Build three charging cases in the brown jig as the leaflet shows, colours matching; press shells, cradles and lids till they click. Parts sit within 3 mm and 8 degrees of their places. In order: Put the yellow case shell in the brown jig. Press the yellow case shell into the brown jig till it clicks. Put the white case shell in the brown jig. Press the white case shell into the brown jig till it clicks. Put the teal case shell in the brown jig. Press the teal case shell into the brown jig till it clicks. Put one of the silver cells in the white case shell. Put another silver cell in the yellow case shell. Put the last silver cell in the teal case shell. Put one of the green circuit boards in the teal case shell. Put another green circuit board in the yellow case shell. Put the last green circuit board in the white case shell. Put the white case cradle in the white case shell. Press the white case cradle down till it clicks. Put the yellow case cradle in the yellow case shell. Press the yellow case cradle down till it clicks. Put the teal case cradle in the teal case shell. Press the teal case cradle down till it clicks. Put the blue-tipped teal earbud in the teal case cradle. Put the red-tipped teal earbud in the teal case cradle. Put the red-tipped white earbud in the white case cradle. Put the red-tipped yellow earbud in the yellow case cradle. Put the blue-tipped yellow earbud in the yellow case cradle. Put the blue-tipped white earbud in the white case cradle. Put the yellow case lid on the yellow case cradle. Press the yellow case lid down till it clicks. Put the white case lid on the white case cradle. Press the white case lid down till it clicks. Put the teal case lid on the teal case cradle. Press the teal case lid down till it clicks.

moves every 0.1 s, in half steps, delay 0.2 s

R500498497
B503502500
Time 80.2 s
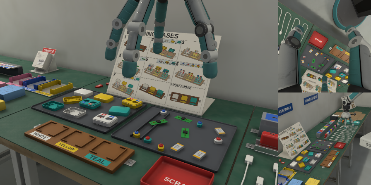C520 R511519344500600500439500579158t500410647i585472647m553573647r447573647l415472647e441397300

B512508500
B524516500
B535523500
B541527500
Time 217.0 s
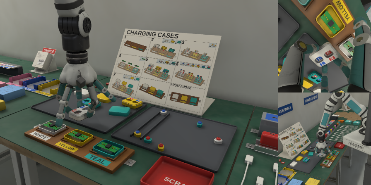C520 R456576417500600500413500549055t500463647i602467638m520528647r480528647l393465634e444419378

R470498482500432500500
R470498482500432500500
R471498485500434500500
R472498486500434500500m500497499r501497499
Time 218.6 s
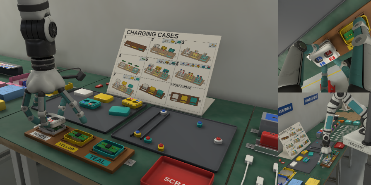C520 R437579408500600500448500414055t500463647i601467638m521528646r479527646l393465635e434418379

R498502499503500500500
R498506499504500498500
R500510497
R500510497
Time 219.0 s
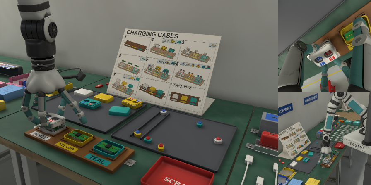C520 R437579408500600501448501414055t500463647i601467638m521528646r479527646l393465635e434419380

R500508497
R500504497m500498500r500498500
Rt500501500m500499500r500499500
Rt500499500m500501500r500501500
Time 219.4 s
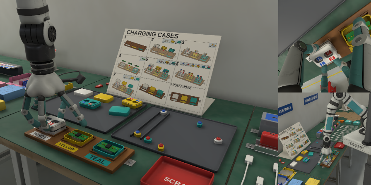C520 R437581408500600502448502414055t500463647i601467638m521528646r479527646l393465635e434420381

hold
Rt500499500m501501500r499501500
Rt500499500
Rt500498500m502502500r498502500
Ri501500499
Rt500500499i506498496m502502500r498502500l497499497
Rt500501500i508498493r499502500l495499496
Ri508498493l495499495
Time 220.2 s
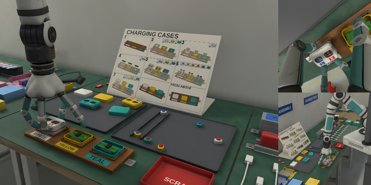C520 R437581408500600502448502414061t500460647i602467638m522530647r478530647l393465635e434420381

Rm500501500
Ri502499498l498499498
hold
hold
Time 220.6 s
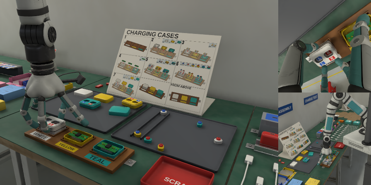C520 R437581408500600502448502414063t500461647i607465634m523532647r477532647l388464630e434420381

R501484498
R501470498t500503500i506498494m499498500r501498500
R503472500499500502500t500506500m497495500r503495500
R503486503497500500500t500509500m495493500r505493500
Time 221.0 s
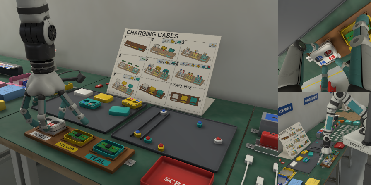C520 R437578408500600502448502414062t500461647i607465635m523532647r477532647l388463629e434418379

R503496503497500500500t500506500
Rt500506500m496496500r504495500
Rt500502500m498498500r502498500
Rt500510496i504499497m495493497r505493497l502501502
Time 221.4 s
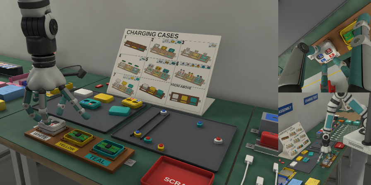C520 R438577409500600500448500414045t500470647i608465634m518525647r482525647l388463629e434417378

Rt500502500i505499496m499498500r501498500l499500500
Rt500504498m498497498r503496498l500501500
R500502497t500510496i499500501m494492496r506492496l503501503
R500508497t500498501i501499498m500501501r500501501l499499499
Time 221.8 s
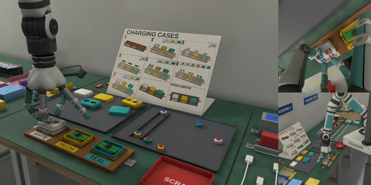C520 R438577409500600500448500414035t500475646i611464631m516521646r485521646l388464630e434417378

R500514497
R500518497t500492503i503499497l497499497
R500522497i502500498m502503502r497503502
R498530499t500494503m503503502r497504502
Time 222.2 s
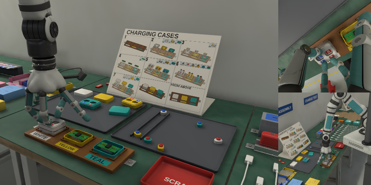C520 R438579409500600500448500414030t500478645i609464632m514519645r487519645l388463630e434418380

Rt500493503i504499496m503504503r496505503
R500526500t500490503i504499496m505506503r494507503
R501508498t500489504i504499496m505507504r494508504
R501490498t500488505i504499496m506508504r493509504
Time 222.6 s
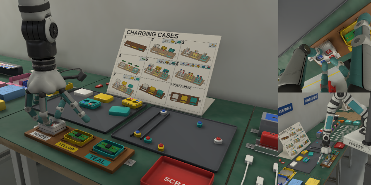C520 R438579409500600500448500414031t500477644i609465632m514519644r487519644l387463629e434419380

R500486497m506509504r493509504
Rt500502500i504498496m504505502r496505502
Rt500505498m499499499r501498499
Rm498496498
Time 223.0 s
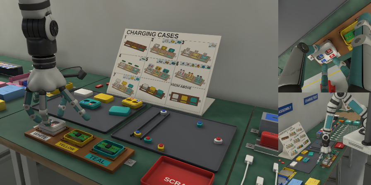C520 R438578409500600500448500414052t500466648i610465632m520527648r480528648l387463629e434418379

Ri504499497r503496499
R500496497m499498500
R501494498t500498500i501500498m500501500r500501500
R509490505t500494500m503505500r497504500
